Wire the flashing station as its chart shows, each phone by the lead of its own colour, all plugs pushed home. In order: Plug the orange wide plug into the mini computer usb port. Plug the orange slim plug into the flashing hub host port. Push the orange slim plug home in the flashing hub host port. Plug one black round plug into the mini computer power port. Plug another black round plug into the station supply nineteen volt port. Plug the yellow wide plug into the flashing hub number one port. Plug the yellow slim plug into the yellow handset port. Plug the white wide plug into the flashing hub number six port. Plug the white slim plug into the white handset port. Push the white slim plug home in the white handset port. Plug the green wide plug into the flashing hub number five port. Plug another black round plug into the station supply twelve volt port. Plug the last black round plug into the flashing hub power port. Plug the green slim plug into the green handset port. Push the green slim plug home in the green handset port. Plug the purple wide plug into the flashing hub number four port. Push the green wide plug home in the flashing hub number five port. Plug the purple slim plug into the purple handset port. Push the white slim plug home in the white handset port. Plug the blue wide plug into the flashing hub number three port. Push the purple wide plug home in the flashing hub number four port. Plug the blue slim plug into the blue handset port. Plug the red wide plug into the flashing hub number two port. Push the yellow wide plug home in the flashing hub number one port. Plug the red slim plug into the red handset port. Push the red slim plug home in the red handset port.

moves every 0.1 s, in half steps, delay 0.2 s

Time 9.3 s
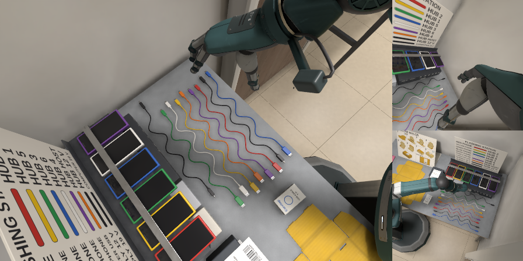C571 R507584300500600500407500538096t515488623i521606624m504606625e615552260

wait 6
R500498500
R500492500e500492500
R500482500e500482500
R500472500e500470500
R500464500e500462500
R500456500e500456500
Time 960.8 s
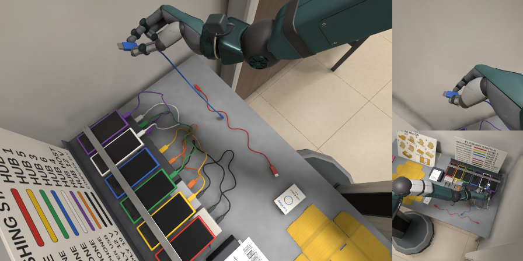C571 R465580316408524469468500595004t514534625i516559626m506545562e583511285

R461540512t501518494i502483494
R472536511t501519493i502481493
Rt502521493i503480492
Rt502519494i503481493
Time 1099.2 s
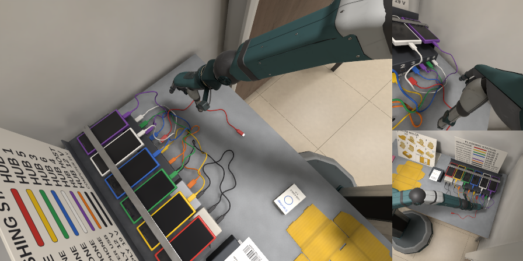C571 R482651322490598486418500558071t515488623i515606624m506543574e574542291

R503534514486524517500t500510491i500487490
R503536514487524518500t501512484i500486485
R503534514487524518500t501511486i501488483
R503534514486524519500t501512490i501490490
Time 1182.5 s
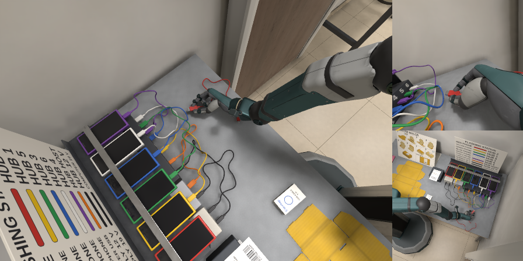C571 R488672324415547476473500596002t515536624i516560625m507545563e574569294

hold
hold
hold
hold
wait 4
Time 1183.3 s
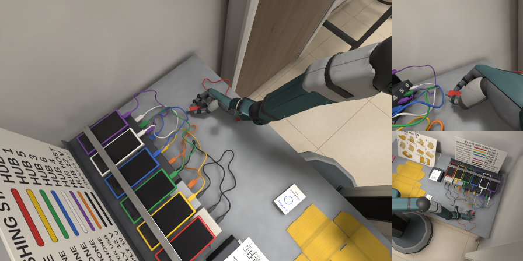C571 R488672324415547476473500596002t515535624i516560625m507545563e574569294

hold
hold
hold
hold
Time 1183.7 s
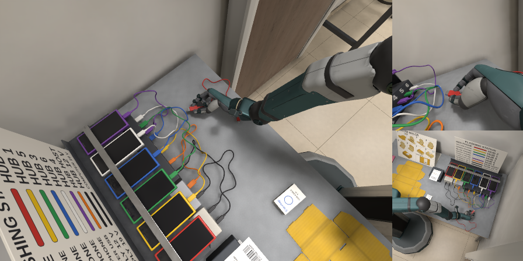C571 R488672324415547476473500596002t515535624i516560625m507545563e574569294

hold
hold
hold
hold
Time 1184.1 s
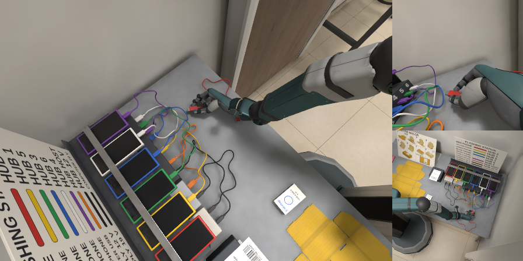C571 R488672324415547476473500596002t515535624i516561625m507545563e574569294

hold
hold
hold
hold
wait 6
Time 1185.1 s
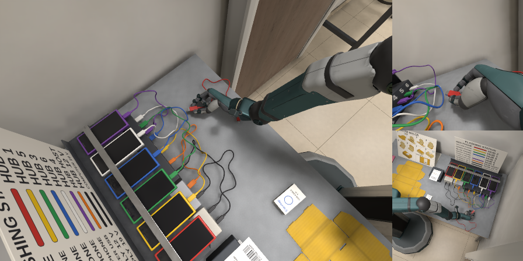C571 R488672324415547476473500596003t515535624i515561625m507545563e574569294

hold
hold
hold
hold
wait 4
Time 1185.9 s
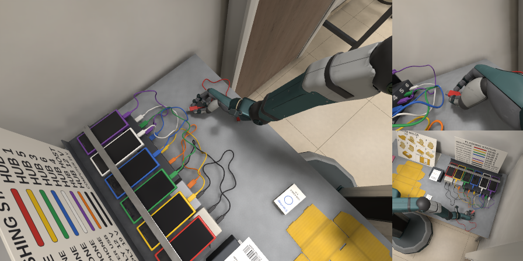C571 R488672324415547476473500596003t515535624i515561625m507545563e574569294

hold
hold
hold
hold
hold
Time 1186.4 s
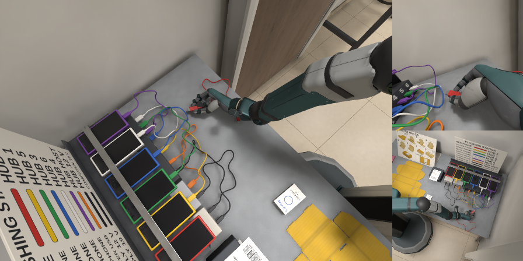C571 R488672324415547476473500596003t515535624i515561625m507545563e574569294

hold
hold
hold
hold
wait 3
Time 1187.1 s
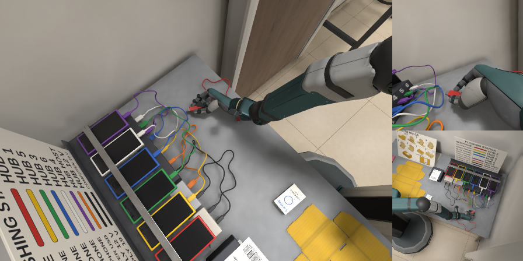C571 R488672324415547476473500596003t515535624i515561625m507545563e574569294

hold
hold
hold
hold
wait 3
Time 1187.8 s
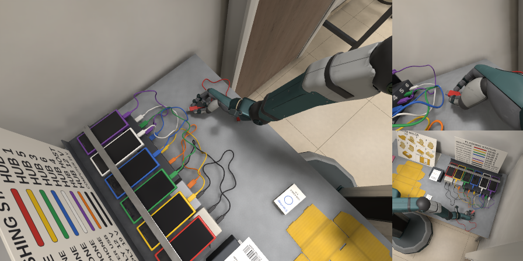C571 R488672324415547476473500596003t515535624i515561625m507545563e574569294

hold
hold
hold
hold
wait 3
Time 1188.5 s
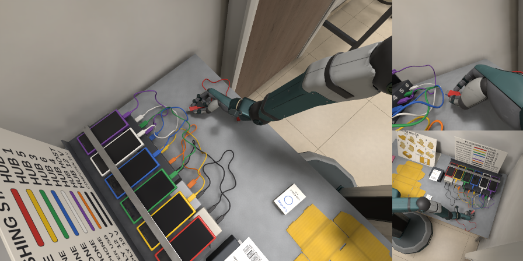C571 R488672324415547476473500596003t515535624i515561625m507545563e574569294

hold
hold
hold
hold
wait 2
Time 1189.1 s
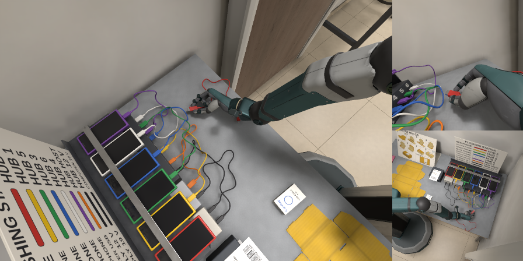C571 R488672324415547476473500596003t515535624i515561625m507545563e574569294

hold
hold
hold
hold
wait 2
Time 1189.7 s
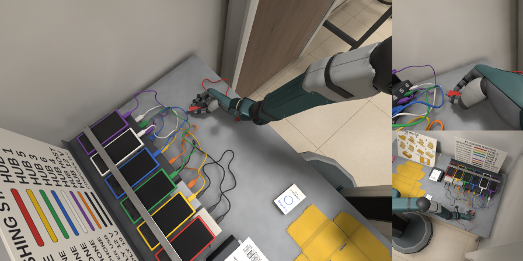C571 R488672324415547476473500596003t515535624i515561625m507545563e574569294

hold
hold
hold
hold
hold
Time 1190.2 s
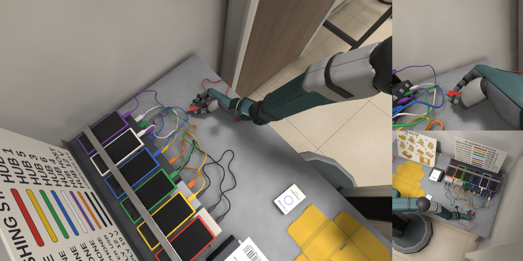C571 R488672324415547476473500596003t515535624i515561625m507545563e574569294

hold
hold
hold
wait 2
R499508498504496486500
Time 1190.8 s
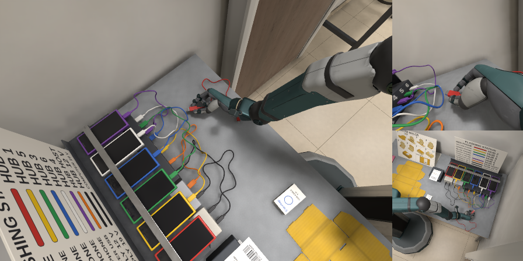C571 R488672324415547476473500596003t515535624i515561625m507545563e574569294

R497518499507492476500
R498520501507492476500t501508497i501492498
R498518501505494484500t501507498i501493499
R498514501504496491500i501493498
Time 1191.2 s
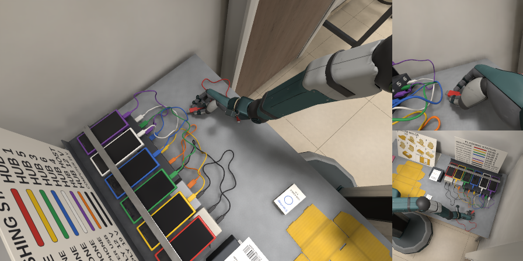C571 R488675323421556475469500595003t515535624i515561625m507545563e574568294

R500512500t500505499i501494499
Rt500502499i500498499
Rt500499500i500501500
Rt500496500i500503500
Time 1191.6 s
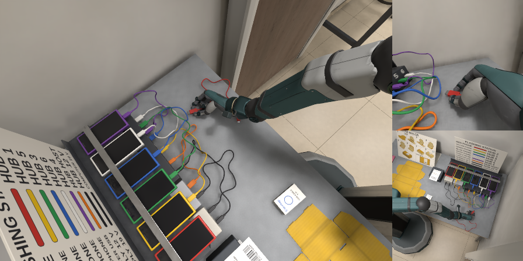C571 R488677323425561474467499594003t516535624i515562626m507545563e574569294

Rt500495500i500505500
Rt499496500
hold
Rt498497500i499504500
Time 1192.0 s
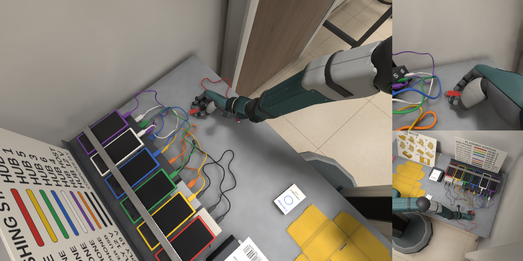C571 R488677323425561474467499594007t516532623i516564625m507545563e574569294

hold
hold
Rt498497501
Ri499503501
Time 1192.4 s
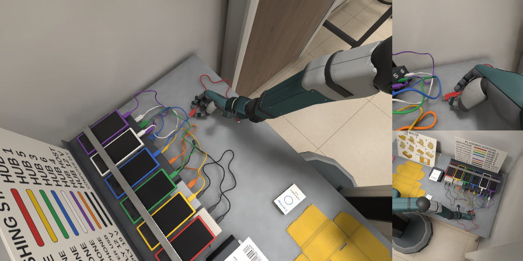C571 R488677323425561474467499594010t516531623i515566625m507545563e574569294

hold
hold
R500496500
R500488500t497498500
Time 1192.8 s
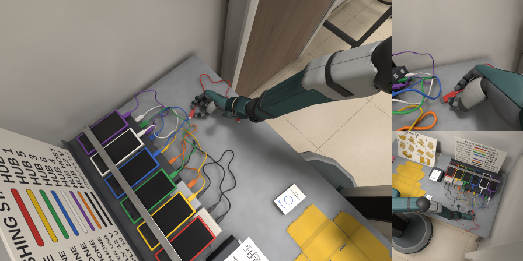C571 R488677323425561474467499594011t516530624i515567625m507545563e574569294

R503482501499500498500t498499500i500501500
R505478502501500497500t500499500i500498500m500499505
R512478505502498492500t502499500m499499506
R516478507506496485500m499500506
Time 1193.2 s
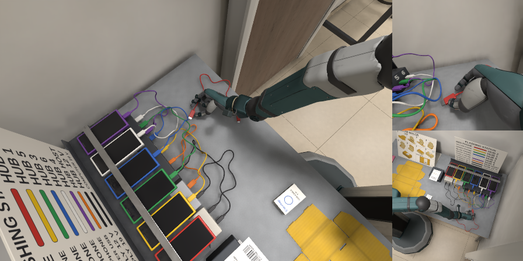C571 R488675324426562474467500594013t513528624i514569626m507545563e574566294

R519480510506494483500m500500503
R521480509506494483500m500500502
R521480509506494481500m500500502
R519482510506494483500m500500502
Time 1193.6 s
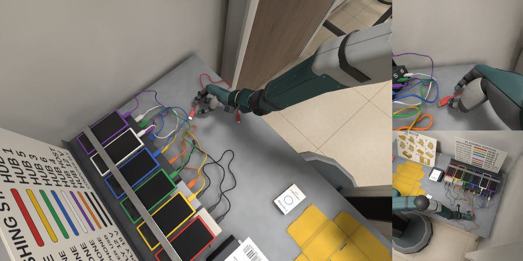C571 R491671325432568475465499594013t515527624i515567626m506544569e575559296

R513488507505496488500m500500502
R505496502502498495500m500500502
Rm500500502
Rm500500502
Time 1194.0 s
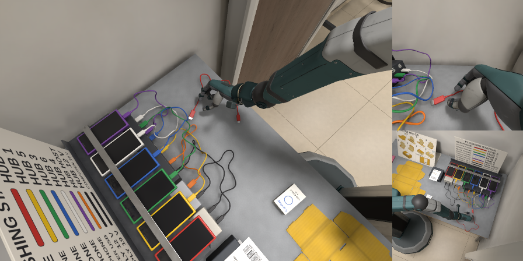C571 R496668327441577475461500592013t515527624i515567626m507544571e576552297

Rm500500502
R500500500
hold
hold
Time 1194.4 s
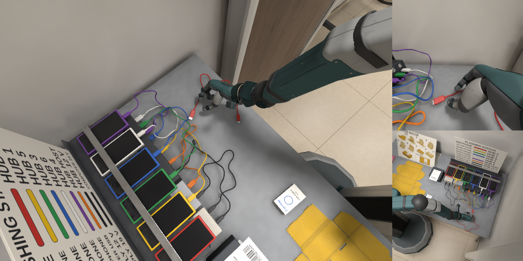C571 R496668327441577475461500592013t515527624i515567626m507543573e576551297

hold
hold
hold
R492502498512486489500
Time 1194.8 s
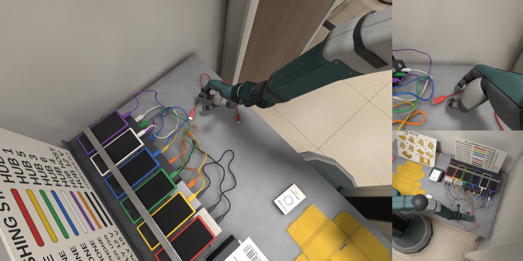C571 R496668327441577475461500592013t515527624i515567626m507543574e576551297

R483504494521474477500
R477504492526466472500
R478504494526466472500
R480504493527464474500
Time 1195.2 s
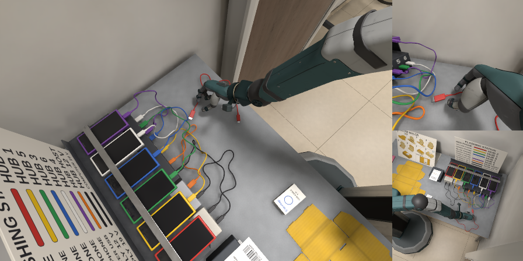C571 R494669326452584476450496587013t515527624i515567626m507543574e575551296

R479506491527462474500
R479506491525462475500
R479506491524462473500
R481506490522462474500
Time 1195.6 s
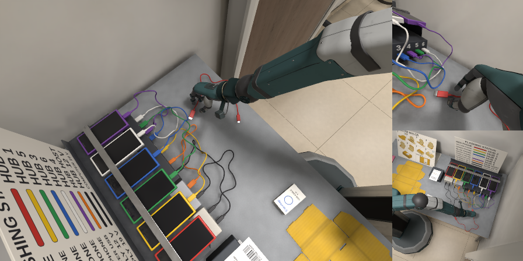C571 R490671325474595484428492569013t515527624i515567626m507543574e574552294

R481506490521462477500
R484510491519466480500
R486514492515472485500
R493514495
